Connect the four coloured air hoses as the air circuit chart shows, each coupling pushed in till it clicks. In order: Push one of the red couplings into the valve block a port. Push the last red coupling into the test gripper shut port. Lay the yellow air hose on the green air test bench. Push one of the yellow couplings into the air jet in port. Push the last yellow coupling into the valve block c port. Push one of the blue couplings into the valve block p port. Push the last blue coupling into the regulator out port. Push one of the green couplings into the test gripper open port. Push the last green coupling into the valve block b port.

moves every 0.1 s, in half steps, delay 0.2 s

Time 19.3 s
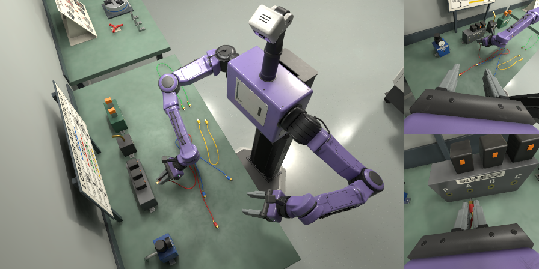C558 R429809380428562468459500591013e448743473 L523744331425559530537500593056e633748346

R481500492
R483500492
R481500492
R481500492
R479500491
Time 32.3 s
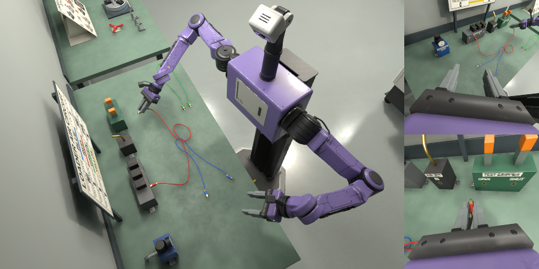C558 R398800482439562452439501579012e484732564 L523744331425559530537500593056e634747346

R409542586502532500500
R419552550502524502500
R434550520500518502500
R459536501
hold
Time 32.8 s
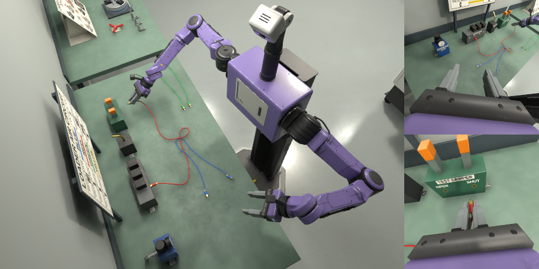C558 R381806501430562465456500590012e482733563 L523744331425559530537500593056e633747346

R495508497
hold
hold
hold
R489500495
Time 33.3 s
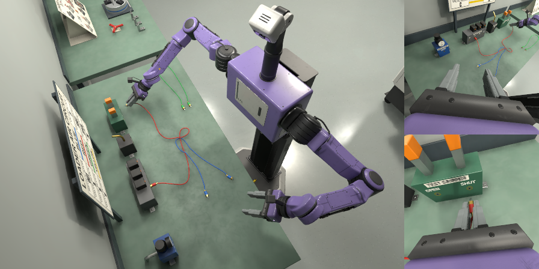C558 R377809500429562467459500591012e477734560 L523744331425559530537500593056e633747346

R481498492502500498500
R474498488
R472498486
R474500488
R477500491500502500500
